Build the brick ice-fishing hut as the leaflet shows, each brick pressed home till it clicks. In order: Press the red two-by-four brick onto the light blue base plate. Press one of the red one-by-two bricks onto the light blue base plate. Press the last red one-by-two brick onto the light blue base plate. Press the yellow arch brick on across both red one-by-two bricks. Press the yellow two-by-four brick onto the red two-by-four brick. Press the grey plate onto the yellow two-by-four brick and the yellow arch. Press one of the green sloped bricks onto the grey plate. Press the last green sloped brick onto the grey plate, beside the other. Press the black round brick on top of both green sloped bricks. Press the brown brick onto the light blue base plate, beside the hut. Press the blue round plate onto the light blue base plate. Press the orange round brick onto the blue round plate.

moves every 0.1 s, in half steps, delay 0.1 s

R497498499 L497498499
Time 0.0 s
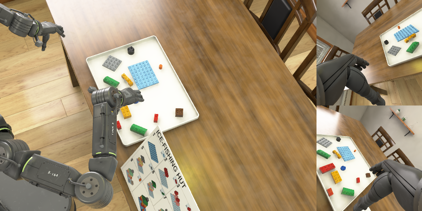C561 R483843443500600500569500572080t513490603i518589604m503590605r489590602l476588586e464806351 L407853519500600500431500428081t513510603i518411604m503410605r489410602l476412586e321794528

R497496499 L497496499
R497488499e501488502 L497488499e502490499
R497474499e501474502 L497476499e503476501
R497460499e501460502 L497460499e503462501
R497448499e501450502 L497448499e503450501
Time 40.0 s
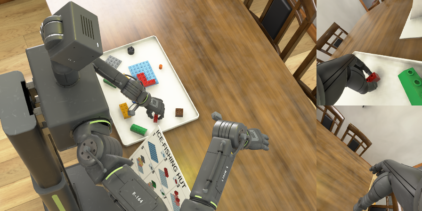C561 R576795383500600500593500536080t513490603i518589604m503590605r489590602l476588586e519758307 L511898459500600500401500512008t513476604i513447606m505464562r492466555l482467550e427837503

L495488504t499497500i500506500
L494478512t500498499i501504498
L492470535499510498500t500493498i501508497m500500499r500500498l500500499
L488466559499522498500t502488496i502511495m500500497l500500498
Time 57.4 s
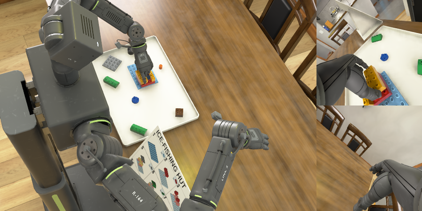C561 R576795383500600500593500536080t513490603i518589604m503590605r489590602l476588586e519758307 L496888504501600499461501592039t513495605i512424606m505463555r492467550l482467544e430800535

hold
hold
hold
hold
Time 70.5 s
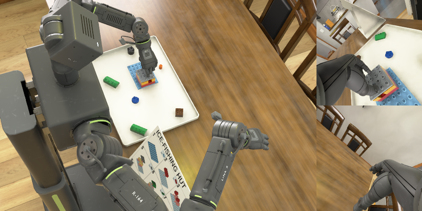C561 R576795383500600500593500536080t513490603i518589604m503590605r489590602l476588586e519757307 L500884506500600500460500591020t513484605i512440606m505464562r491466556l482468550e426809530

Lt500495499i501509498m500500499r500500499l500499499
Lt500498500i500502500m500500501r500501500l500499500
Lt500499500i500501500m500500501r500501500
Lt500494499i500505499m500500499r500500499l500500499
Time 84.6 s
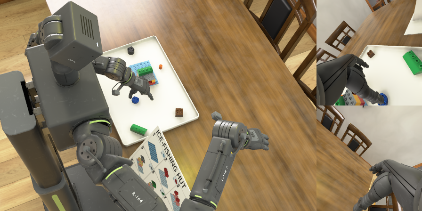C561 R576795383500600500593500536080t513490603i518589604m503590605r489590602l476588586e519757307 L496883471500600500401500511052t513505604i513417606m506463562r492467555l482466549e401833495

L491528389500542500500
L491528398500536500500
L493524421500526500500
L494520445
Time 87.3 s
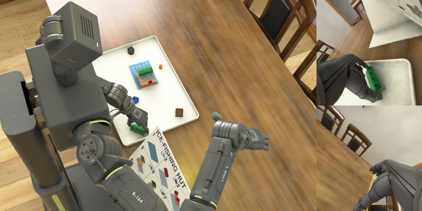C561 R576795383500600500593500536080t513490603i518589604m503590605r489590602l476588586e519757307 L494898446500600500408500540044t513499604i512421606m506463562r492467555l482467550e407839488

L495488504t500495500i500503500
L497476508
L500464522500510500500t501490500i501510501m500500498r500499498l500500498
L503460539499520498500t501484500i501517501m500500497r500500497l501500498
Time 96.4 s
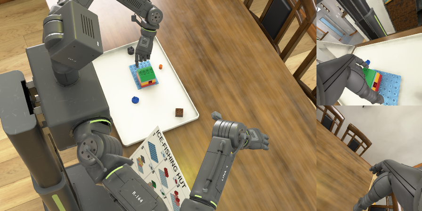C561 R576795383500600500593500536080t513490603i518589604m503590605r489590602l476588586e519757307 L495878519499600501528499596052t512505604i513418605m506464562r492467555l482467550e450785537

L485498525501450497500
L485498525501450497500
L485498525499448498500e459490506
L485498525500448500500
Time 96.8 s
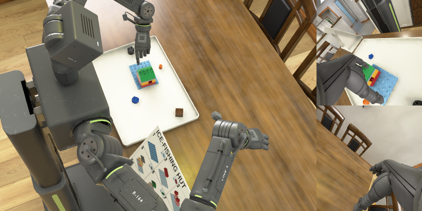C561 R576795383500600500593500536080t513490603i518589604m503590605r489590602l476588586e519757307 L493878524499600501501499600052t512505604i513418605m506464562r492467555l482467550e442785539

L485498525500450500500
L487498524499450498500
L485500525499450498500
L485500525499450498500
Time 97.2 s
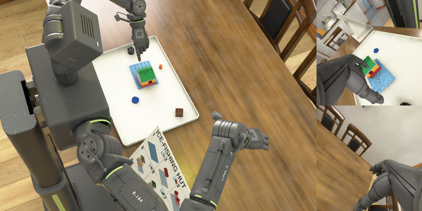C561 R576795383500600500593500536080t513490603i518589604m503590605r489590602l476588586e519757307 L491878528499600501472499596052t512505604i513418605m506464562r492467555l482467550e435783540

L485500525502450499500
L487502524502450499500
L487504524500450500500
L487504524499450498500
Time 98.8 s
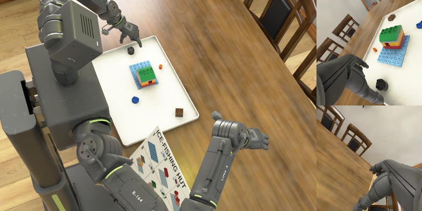C561 R576795383500600500593500536080t513490603i518589604m503590605r489590602l476588586e519757307 L484887543500600500402500520052t512505604i513418605m506464562r492467555l482467550e418784538

hold
hold
hold
hold
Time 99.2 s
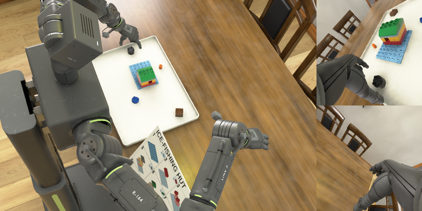C561 R576795383500600500593500536080t513490603i518589604m503590605r489590602l476588586e519757307 L483891544500600500401500517052t512505604i513418605m506464562r492467555l482467550e418788537

L497504499t500497500i500503500
L496510497t500491500i500509500
L496512497t500488500i500512500
Lt500488500i500511500
L499504498t500497500i500503500e496510497
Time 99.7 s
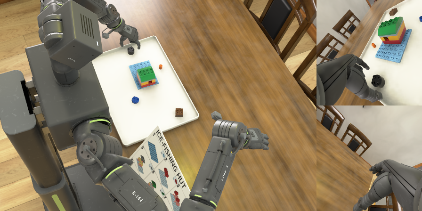C561 R576795383500600500593500536080t513490603i518589604m503590605r489590602l476588586e519757307 L483892544500600500401500517040t512497605i513426605m506464562r492467555l482467550e418789537

L499506498t501492500i501507500m500500499r500499499l500500499e496510497
L499516498t500498500i500502500m500500501r500499500l500501500e499522494
L499528498t500497500e502532490
L497530499t500497500i500504500m499500500e502532490
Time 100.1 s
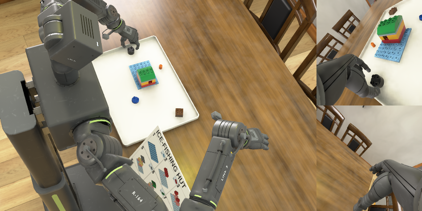C561 R576795383500600500593500536080t513490603i518589604m503590605r489590602l476588586e519757307 L483893544500600500401500517028t513489605i513434605m506464562r492466555l482467550e418791537

L497526499502502499500t500500499i500499500m499500500e503528492
Lt500501500i500499500r500501500l500499500e502518495
hold
hold
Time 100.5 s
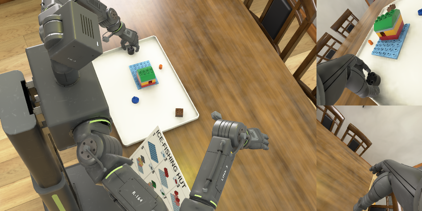C561 R576795383500600500593500536080t513490603i518589604m503590605r489590602l476588586e519757307 L483898544500600500402500518027t513488604i513434606m505464562r492466555l482468550e418795535

L499500498
Lm501500500
hold
Lt500495500i500505500
L499498498
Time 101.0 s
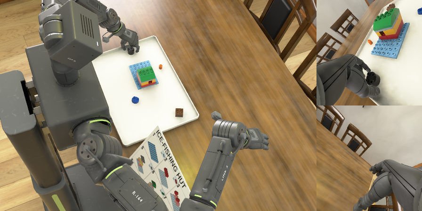C561 R576795383500600500593500536080t513490603i518589604m503590605r489590602l476588586e519757307 L483898544500600500402500518028t513489605i513433605m505464562r492467555l482467550e418796535

L502498499t500495500i500505500
Lt500495500i500506500
L504498498t500496500i500505500e499506498
Lt500496500i500506500e499506498
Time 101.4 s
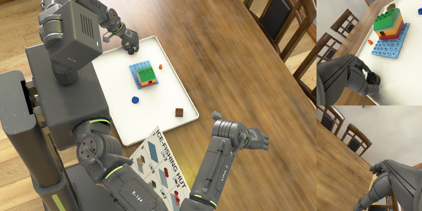C561 R576795383500600500593500536080t513490603i518589604m503590605r489590602l476588586e519757307 L484898544500600500402500518019t513483605i513440606m506464562r492467555l482467550e419796535

L501494497t500497499i500504499
L499482498t501492498i501508498m500500499r500499499l501500499
L502464490t501487497i502512496m500500497r500500497l501500498e490472507
L508442474500502500500t501486497i502513496e488454512
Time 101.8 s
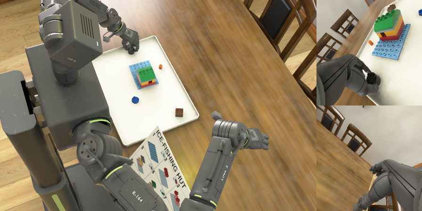C561 R576795383500600500593500536080t513490603i518589604m503590605r489590602l476588586e519757307 L484897544500600500402500518017t513482604i513442605m506464562r492466555l482467550e418795535

L515428448500508500500t501486497i502513497m500500497l500500498e492442515
L524426420500514500500i501513497m500500497r500500498l500500498e501442515
L532432400500520500500r500500498e509450514
L536444390500524500500m500500497r500500498l500500498e516468510
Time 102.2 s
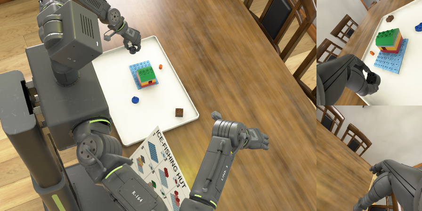C561 R575795383500600500593500536080t513490603i518589604m503590605r489590602l476588586e519757307 L487886535500600501403500523016t513482604i513442605m506464558r492467552l482467547e417787537

L539452386499524498500e519486507
L541458381499524498500m500500497r500500498l500499498
L538464384499522498500
L534476400500518500500
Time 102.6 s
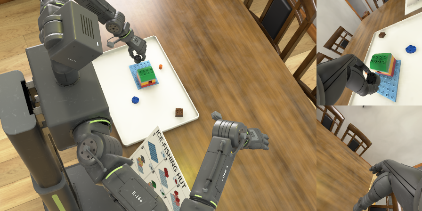C561 R576795383500600500593500536080t513490603i518589604m503590605r489590602l476588586e519757307 L493879517500600501407500536016t513482604i512443605m506463554r492467549l482466545e419783538

L525488424m500499499r499499499l500499498
L516500450500506500500
L508508474
L502510490
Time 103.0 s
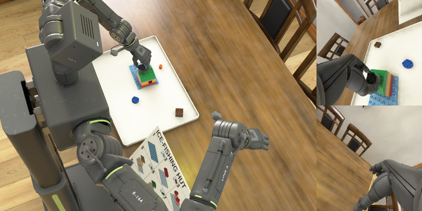C561 R576795383500600500593500536080t513490603i518589604m503590605r489590602l476588586e519757307 L497877505500600501409500542017t513482604i512443605m506463553r491466548l482465543e422786538

L499508498t500486497r500499499
L497504499
hold
hold
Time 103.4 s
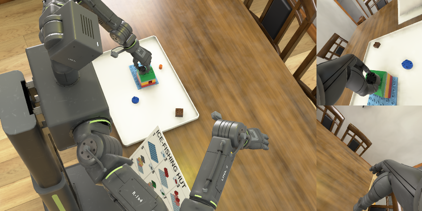C561 R576795383500600500593500536080t513490603i518589604m503590605r489590602l476588586e519757307 L497878504500600501409500542017t512482604i512442605m506463553r491465547l482465543e423788538

L501500497500502500500
L501502497500504500500
L501504497
L499506498
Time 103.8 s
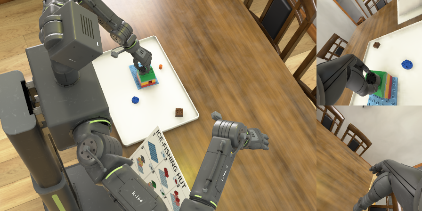C561 R576795383500600500593500536080t513490603i518589604m503590605r489590602l476588586e519757307 L497878504500600501410500543017t512482604i512442605m506463553r492465547l482465543e423788538

L499508498
L499508498
hold
hold
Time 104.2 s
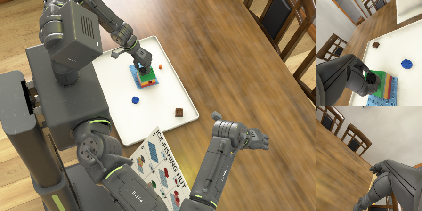C561 R576795383500600500593500536080t513490603i518589604m503590605r489590602l476588586e519757307 L497880504500600501410500544017t512482604i512442605m506463553r492465547l482465543e424789538

hold
L498504501t502480495i503519494r500499500
L498506501t503478494i504521493
L497510499t503476493i504522492
L497514499
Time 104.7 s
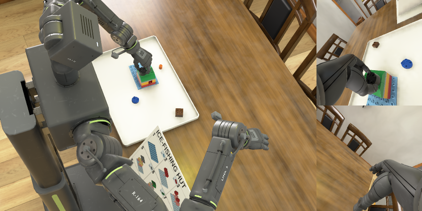C561 R576795383500600500593500536080t513490603i518589604m503590605r489590602l476588586e519757307 L497880504500600501410500544016t512481604i514443605m506463553r492464547l482465543e424789538

L497516499
L497516499t502477493
hold
hold
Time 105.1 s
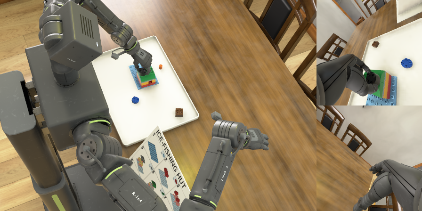C561 R575795383500600500593500536080t513490603i518589604m503590605r489590602l476588586e519757307 L497881504501600501410500544016t512481604i514443605m506463553r492464547l482465543e425790538

hold
L497504499500500500500t502482496i501516495
L499498498t501494499i501506499
L499496498t500501500i501500500
L499494498499500498500t500501500i501499500
L499484498t500501500i500498500
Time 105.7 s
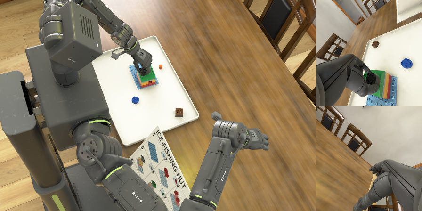C561 R576795383500600500593500536080t513490603i518589604m503590605r489590602l476588586e519757307 L497881504501600501410500544018t512483604i514443605m506463553r492464547l482465543e425790538

L502470495t500501500i500498500
L517452481500498500500t500505500i500494500m500500501r500501501l500501501
L537442462500496500500t501506500i500493500m500501505r500501504
L561450438500488500500t501504500i499494500m500501506r500501503l500502504
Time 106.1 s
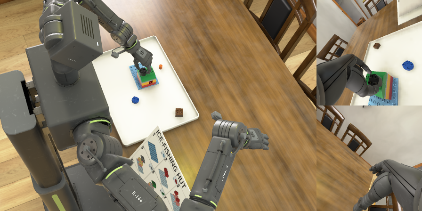C561 R576795383500600500593500536080t513490603i518589604m503590605r489590602l476588586e519757307 L498877503501600500410501543022t512485604i514439605m506463553r492464548l482465543e424788538

L581464419500478500500t501501500m500501506
L596482408500470500500m499500504r500501504e584572480
L602494402499468498500m499500503l501500504e600584468
L603504400499466498500r500500504e607588455
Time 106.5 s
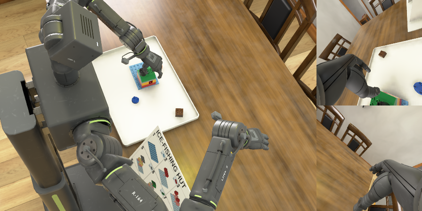C561 R576795383500600500593500536080t513490603i518589604m503590605r489590602l476588586e519757307 L510871492500600501406500535028t513489604i513433605m506464560r492466551l482467547e431794537

L601514401499466498500r500500502
L596532405499466498500l500500501
L587552412499468498500
L567576430500474500500
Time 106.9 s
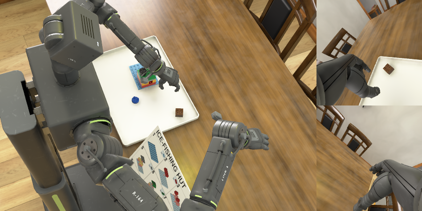C561 R576795383500600500593500536080t513490603i518589604m503590605r489590602l476588586e519757307 L526873476500600500401500517028t513489604i513433605m505464562r492466555l482467550e448809528

L546590452500482500500
L525582473
L509564487
L500538496
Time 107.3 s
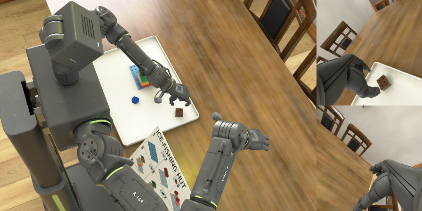C561 R576795383500600500593500536080t513490603i518589604m503590605r489590602l476588586e519757307 L536885466500600500400500505028t513489604i513433605m505464562r492466555l482467550e457820516

L497520499
hold
hold
hold
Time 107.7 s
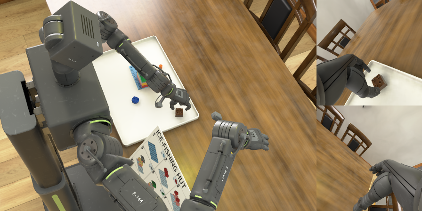C561 R576795383500600500593500536080t513490603i518589604m503590605r489590602l476588586e519757307 L536890465500600500400500504028t513489604i513433605m505464562r492466555l482467550e458823514

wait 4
L497498504
hold
hold
L498500501
hold
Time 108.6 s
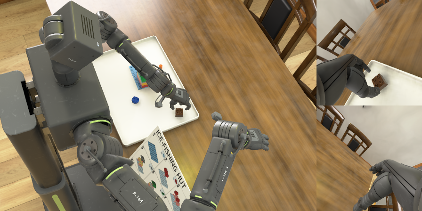C561 R576795383500600500593500536080t513490603i518589604m503590605r489590602l476588586e519757307 L536890466500600500400500504028t513489604i513433605m505464562r492466555l482467550e458823514

hold
L497508499e506500499
L497516499e505502496
L498528501500498500500e504508489
L498536501e502512486
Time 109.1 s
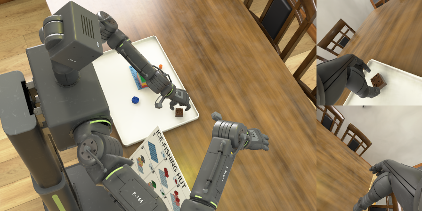C561 R576795383500600500593500536080t513490603i518589604m503590605r489590602l476588586e519757307 L536892466500600500400500504028t513489604i513433605m505464562r492466555l482467550e458823514

L498534501
L496528502
hold
hold
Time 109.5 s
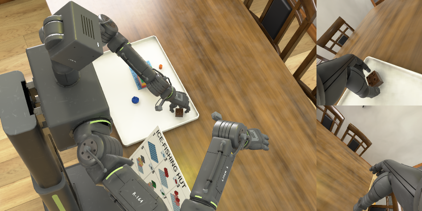C561 R576795383500600500593500536080t513490603i518589604m503590605r489590602l476588586e519757307 L536897466500600500400500504028t513489604i513433605m505464562r492466555l482467550e458825512

L497502499
hold
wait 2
Lt500495500i500505500
L496498502
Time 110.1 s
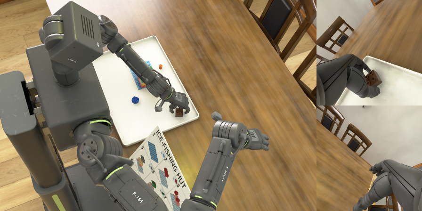C561 R576795383500600500593500536080t513490603i518589604m503590605r489590602l476588586e519757307 L536898466500600500400500504028t513489604i513433605m505464562r492466555l482467550e458825511

Lt500495500i500505500
L494498501t500496500i500505500
Lt500496500i500505500
L494498501t500496500i500505500
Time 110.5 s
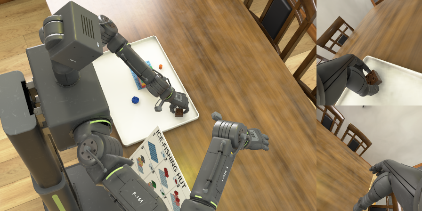C561 R576795383500600500593500536080t513490603i518589604m503590605r489590602l476588586e519757307 L536898466500600500400500504020t513483604i513439605m505464562r492466555l482467550e458825511

L496488500t499500500i500501500
L494472501t500494499i500506499l500500499
L490440507t501489497i501512497m501500498r500500498l500500498
L482414518t502485497i502515496m501500497l501500498
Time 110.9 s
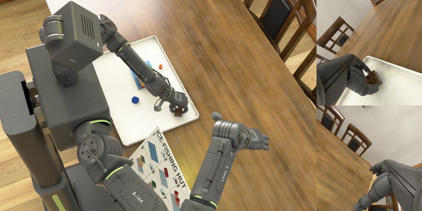C561 R576795383500600500593500536080t513490603i518589604m503590605r489590602l476588586e519757307 L535896466500600500400500504018t512482605i513441606m505464562r492466555l482467550e457825512

L464400537500494500500t501486497r500500497l501500498
L445400557500490500500t501485497i502516496m500500497l501499498e450444566
L426418577500484500500r500500498e429438569
L413438592500480500500m500500497r500500498l500500498e412434566
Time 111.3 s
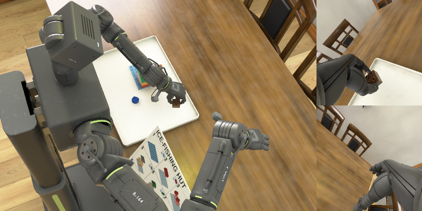C561 R576795383500600500593500536080t513490603i518589604m503590605r489590602l476588586e519757307 L531882470500600500400500501016t513481604i513442605m506464559r492466552l483467547e452819520

L405458603500478500500i502515496r500500498l500500498e401432561
L402470607500478500500
L401476607500478500500t501484496m500500498r500500498l500500498
L401478607500478500500
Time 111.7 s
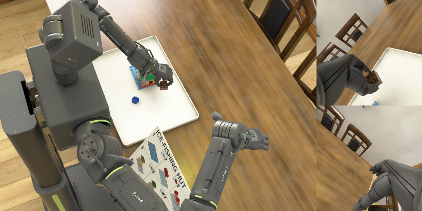C561 R576795383500600500593500536080t513490603i518589604m503590605r489590602l476588586e519757307 L517874486501600500401501490016t513481605i513442605m506464556r492466550l482467545e437808531

L398480606501478502500
L400486606501478502500m500499499r500499499l500499499
L403504604500478500500
L410530599500478500500
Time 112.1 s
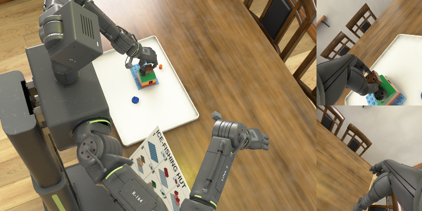C561 R576795383500600500593500536080t513490603i518589604m503590605r489590602l476588586e519757307 L501871504501600500403501478016t513481605i513442605m506464554r492466549l482466543e421794536

L424566583500480500500
L441596562501484502500m500499499r499499499l500499500
L463606538
L478598519
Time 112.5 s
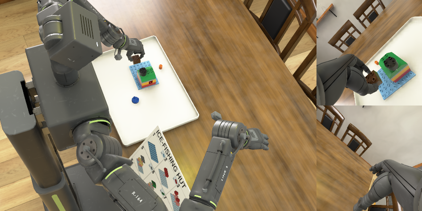C561 R575795383500600500593500536080t513490603i518589604m503590605r489590602l476588586e519757307 L489879519501600500406501467016t513481605i513442605m506463553r492465548l482465543e414788536

L488572508500498500500
L494548501
L497526499
L497512499
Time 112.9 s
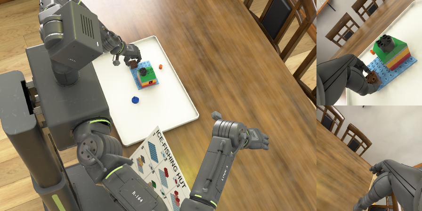C561 R576795383500600500593500536080t513490603i518589604m503590605r489590602l476588586e519757307 L487892521501600500406500465017t513481605i513442605m506462553r491465547l482465543e415796535

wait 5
L499500498
hold
hold
L499498498
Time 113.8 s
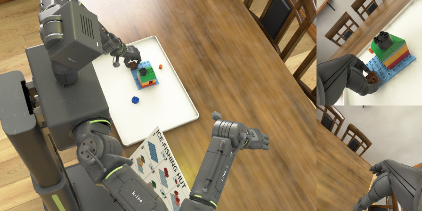C561 R576795383500600500593500536080t513490603i518589604m503590605r489590602l476588586e519757307 L486894521500600500406500465017t513481605i513442605m506462553r491465547l482465543e416797534

Le508496503
hold
hold
L499502503
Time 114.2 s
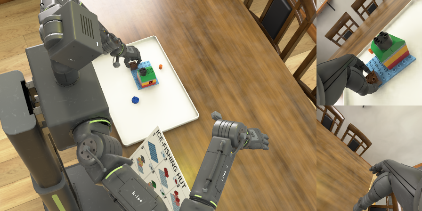C561 R576795383500600500593500536080t513490603i518589604m503590605r489590602l476588586e519757307 L487894521501600500406501465017t513481605i513442605m506462553r491465547l482465543e416797534

L499504503
L499506503
L498506501
L498506501
